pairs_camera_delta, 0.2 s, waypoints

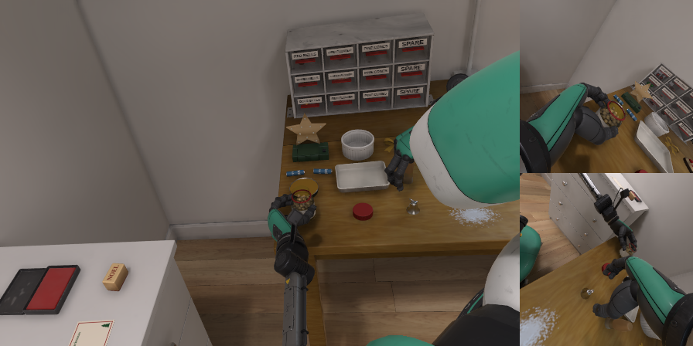R 349 13 987, 16 77 62, -96 28 -10, 63, tips 15 8 124, 24 86 125, 6 85 125, -10 40 66, -21 40 59. L 97 76 1047, 59 -36 72, 81 27 -52, 47, tips 15 -16 124, 24 -78 125, 7 -78 125, -10 -43 56, -22 -42 51. Camera 771, -16 -77 -62

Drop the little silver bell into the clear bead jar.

R: position x=+1 y=+12 z=+8 rotation rx=-0.1 ry=-0.3 rz=-0.4 grip=-10 thumb thumb_x=+0 thumb_y=+5 thumb_z=+0 index index_x=+0 index_y=-5 index_z=+0 middle middle_x=+0 middle_y=-5 middle_z=+0 ring ring_x=+0 ring_y=+1 ring_z=+0 little little_x=-1 little_y=+0 little_z=-1 | L: position x=+0 y=+0 z=+0 rotation rx=+0.0 ry=+0.1 rz=+0.2 grip=-14 thumb thumb_x=+4 thumb_y=-46 thumb_z=-19 index index_x=-2 index_y=+24 index_z=-6 middle middle_x=-2 middle_y=+23 middle_z=-7 ring ring_x=+0 ring_y=+0 ring_z=+0 little little_x=+1 little_y=+1 little_z=+1
